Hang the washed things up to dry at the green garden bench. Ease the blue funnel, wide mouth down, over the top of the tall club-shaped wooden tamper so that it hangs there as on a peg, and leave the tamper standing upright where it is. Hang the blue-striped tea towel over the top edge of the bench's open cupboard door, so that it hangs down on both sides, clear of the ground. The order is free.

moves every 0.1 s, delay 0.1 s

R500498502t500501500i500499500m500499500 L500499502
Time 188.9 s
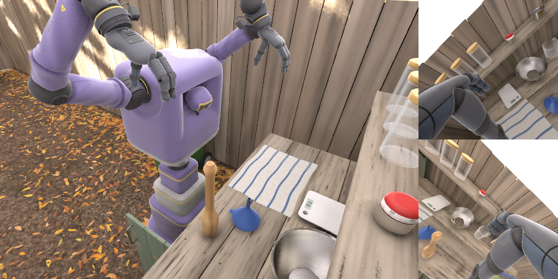C535 R466545364501600501581500441083t517489604i526592607m507592607e397554389 L549559442499600501419499558083t517511604i526408607m507408607e549542525

R505502505500502500500t500511501i500488500m500488500
R514507509500504500500 L500498503
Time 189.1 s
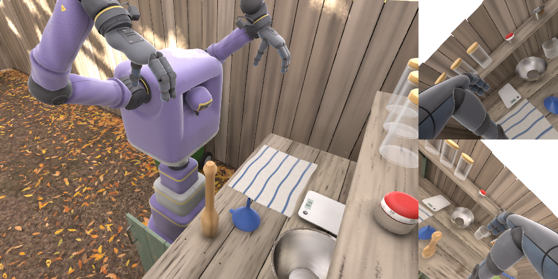C535 R466545364501600501581500441083t517490604i526591607m507591607e397554389 L549559442499600501418499558083t517511604i526408607m507408607e549542525

R524514513499508500500t500515501i500489500m500489500 L500498504
R533519517499511500500t500513500i500489500m500489500 L501498505
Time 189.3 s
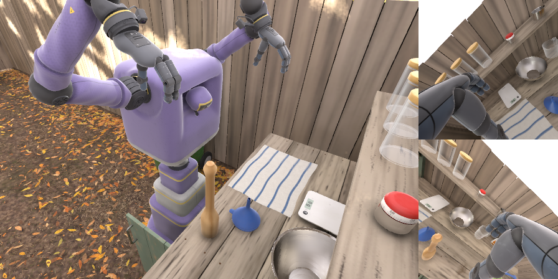C535 R470547366501600501578500438068t517499605i526582607m507582607e398554389 L549559442499600501419499558083t517511604i526408607m507408607e549542525

R539524520500513500500t500511500i500488500m500488500 L501498505
R540527520500514500500t500505500i500496500m500498500 L501497505
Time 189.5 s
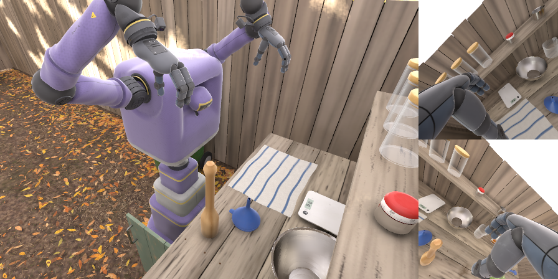C535 R478552369500600500572500431055t517506606i526576607m507576607e400553389 L549559443499600501419499558083t517511604i526408607m507408607e549542526

R539529519500515500500t501514499i500491499m500495499e523489501 L501497505
R538531519500516499500t500505500i500496500m500498500e526487502 L501497505
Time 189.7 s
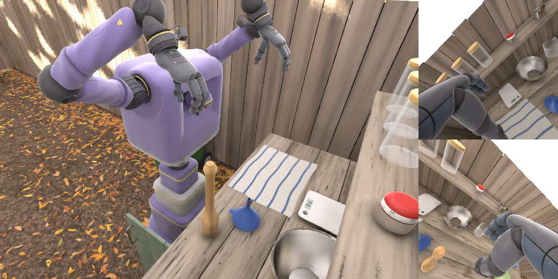C535 R487558373500600500565500424047t517510606i526572607m507572607e405552388 L550559444499600501419499558083t517511604i526408607m507408607e549541526

R537532519499516499500t501513498i500489498m500494499 L501497506
R536534518499516500500t500496500i500499500m500499500 L501498506
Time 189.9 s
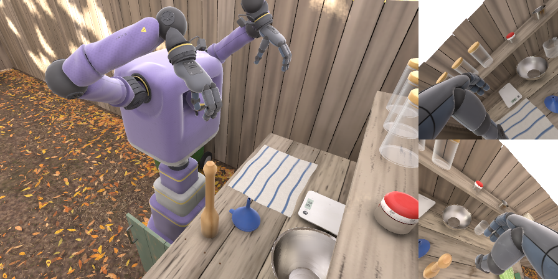C535 R495565376500600500555500416038t517516605i526569606m507569606e410549389 L550558444499600501419499558083t517511604i526408607m507408607e549541527

R535536517500517500500 L501498505
R534537516500517500500t499492501 L501498505
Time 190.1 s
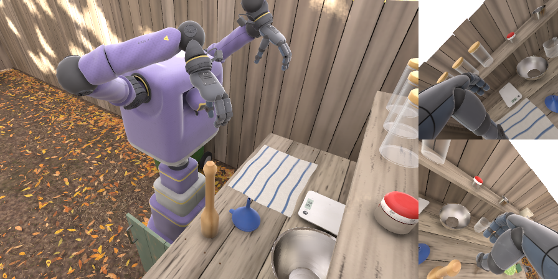C535 R503573380500600499545499411034t517518605i526567606m507567606e417547389 L550558445499600501419499558083t517511604i526408607m507408607e550541528

R532538515499517499500e543496507 L501497505
R530539514499517499500e544498509 L501497505
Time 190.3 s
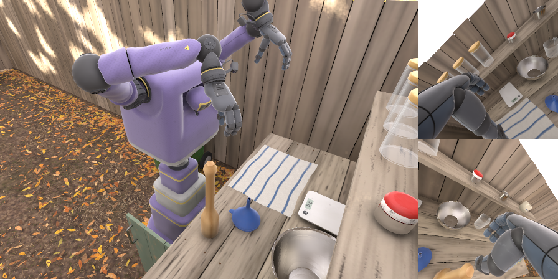C535 R510581383500600499533499406040t517513605i526568606m507568606e426546389 L550558446499600501419499558083t517511604i526408607m507408607e550541528

R528541514500517500500 L501497506
R526543513500517500500 L501497506
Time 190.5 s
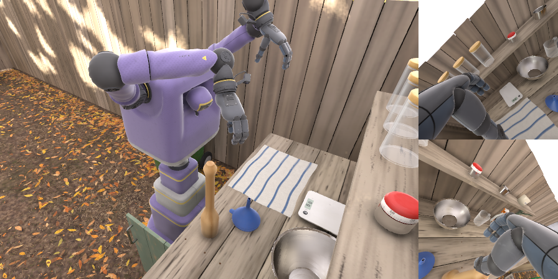C535 R517590385500600499521499402042t517512606i526569606m507569606e435545391 L551557446499600501419499558083t517511604i526408607m507408607e550541529

R524545512499517499500 L501498505500501500500
R522546510499517499500 L501497504
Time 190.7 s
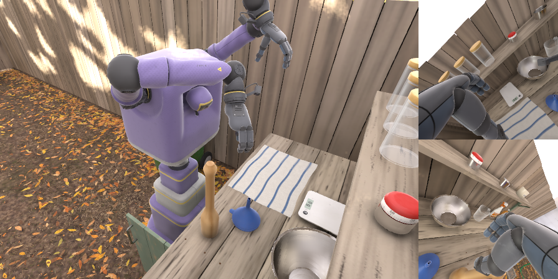C535 R523600388499600499508499400042t517511606i526569606m507569606e445547393 L551557447499600501419499558083t517511604i526408607m507408607e551541530

R519547509500517500500e542519512 L501497505
R517548509500517500500 L501497505
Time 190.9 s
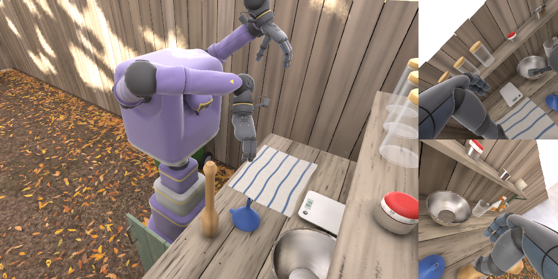C535 R528610389499600499496499400042t517511606i526569606m507569606e454551395 L552557448499600501419499559083t517511604i526408607m507408607e551541530

R514548509499516500500 L500498505
R512550507499515500500 L500498505
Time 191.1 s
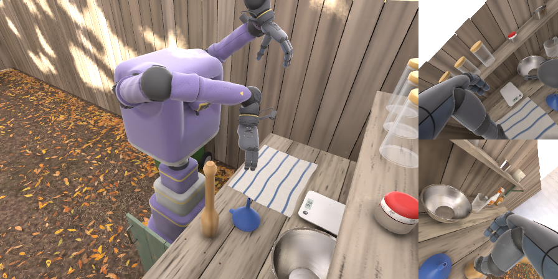C535 R531621391499600499483499401042t517511606i526569606m507569606e462556397 L552556449499600501419499559083t517511604i526408607m507408607e551541531

R509550505500515499500 L500497505
R507551505500514499500 L500497504
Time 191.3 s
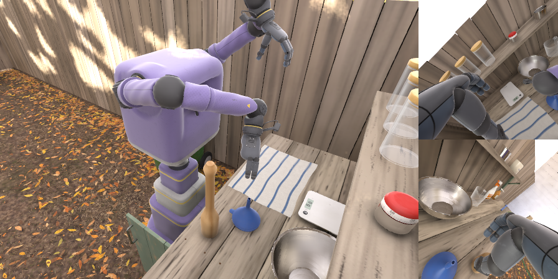C535 R534632392498600498472498404042t517511606i526569606m507569606e470563399 L553556450499600501419499559083t517511604i526408607m507408607e552541531

R504548505500513500500 L500497504
R501544504500511500500 L500497504
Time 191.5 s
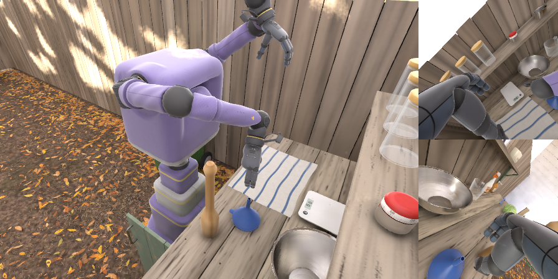C535 R535643393498600499462498407042t517511606i526569606m507569606e475571401 L553556450499600501419499559083t517511604i526408607m507408607e552541532

R499534502500508500500 L500498504
R499522501499505500500 L500498503
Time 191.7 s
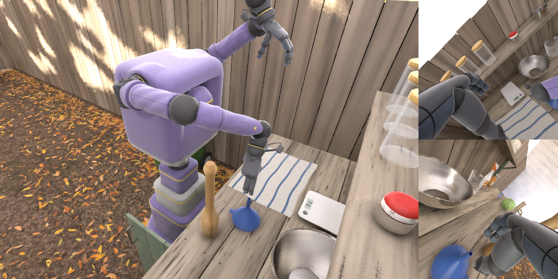C535 R536653394498600499455498411042t517511606i526569606m507569606e478578403 L553555451499600501419499559083t517511604i526408607m507408607e552541533

R499511501499503499500
hold
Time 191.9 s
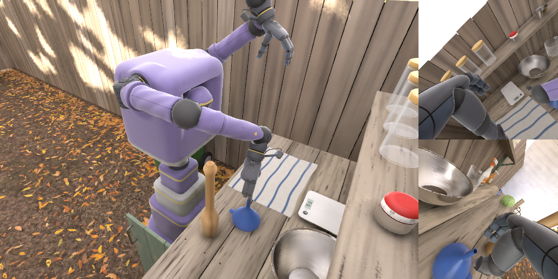C535 R536657394498600499452498412042t517511606i526569606m507569606e480582404 L553555451499600501419499559083t517511604i526408607m507408607e552541533

hold
hold
